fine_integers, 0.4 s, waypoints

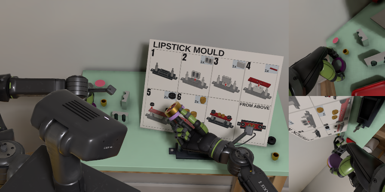R 431 -71 201, 4 82 57, 25 55 -80, 50, tips 15 14 124, 24 79 125, 6 79 125, -10 43 56, -22 42 51. L 467 274 17, 0 1 -100, -87 -49 0, 67, tips 15 -6 125, 24 -87 125, 6 -88 126, -10 -41 64, -22 -40 58. Base. Camera -402 -402 1152, 63 33 -70, 48 -88 2
43081,-7102,20104,-9578,-854,-2482,4966,1514,1424,12435,2402,7904,12514,636,7877,12535,-987,4320,5558,-2205,4172,5074,46660,27421,1675,-27123,15795,117,6680,1536,-577,12456,2360,-8717,12542,607,-8797,12559,-1024,-4097,6425,-2199,-3967,5780,0,0,0

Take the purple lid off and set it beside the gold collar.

43074,-7092,20125,-9572,-854,-2483,3465,1860,5934,10932,2121,5438,11924,520,5419,11727,-997,4345,5549,-2150,4130,5111,46618,27395,2053,-27121,15795,109,6645,1544,-503,12457,2361,-8739,12541,605,-8776,12557,-1024,-3984,6607,-2094,-3957,5898,3,5,1
